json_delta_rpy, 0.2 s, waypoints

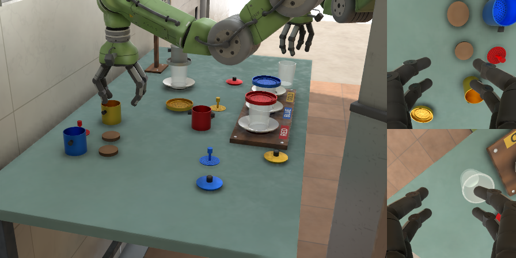R 448 -386 123, 0 0 -100, 0 100 0, 65, tips 19 -41 147, 18 41 147, -18 41 147, -18 -40 147. L 453 343 116, 0 -2 -100, 79 62 -1, 60, tips 18 38 146, 18 -38 146, -18 -38 146, -18 38 146. Base. Camera -510 994 557, 66 -62 -42, -68 -74 2

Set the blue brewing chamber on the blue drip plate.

{"right": {"position": {"x": 0.0, "y": -0.1, "z": 0.0}, "thumb": {"thumb_x": 0.0, "thumb_y": 0.1, "thumb_z": 0.0}, "middle": {"middle_x": 0.0, "middle_y": -0.3, "middle_z": 0.0}, "ring": {"ring_x": 0.0, "ring_y": -0.1, "ring_z": 0.0}}, "left": {"position": {"x": 6.2, "y": 59.4, "z": -10.7}, "rotation": {"roll": 0.5, "pitch": 0.1, "yaw": 2.0}, "thumb": {"thumb_x": 0.0, "thumb_y": 0.2, "thumb_z": 0.0}, "index": {"index_x": 0.0, "index_y": -0.3, "index_z": 0.0}, "middle": {"middle_x": 0.0, "middle_y": 0.2, "middle_z": 0.1}, "ring": {"ring_x": 0.0, "ring_y": 0.3, "ring_z": 0.0}}, "base": {"forward": 0.1, "left": 0.2, "turn_left": 0.0}}
